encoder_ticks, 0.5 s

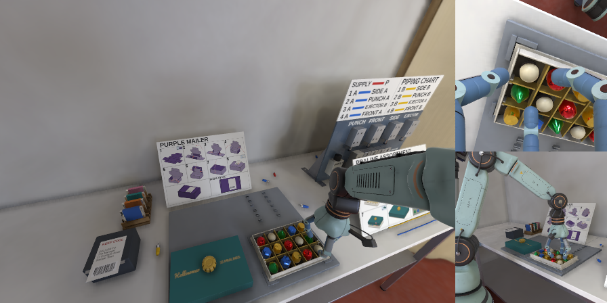R joints 14 5 115 4 50 -114, 373 -94 936, 0 0 -100, -14 99 0, 52, tips 0 -35 146, 29 17 146, -29 17 146. Torso joints 187. Base. Camera 68 210 1460, 86 0 -51, 0 -100 0
2209,2104,3359,2088,2615,751,52,0,-35,146,29,17,146,-29,17,146,187,0,0,2048

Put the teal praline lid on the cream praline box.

2044,2035,3386,2045,2654,797,59,0,-38,146,32,19,146,-33,19,146,187,0,0,2048
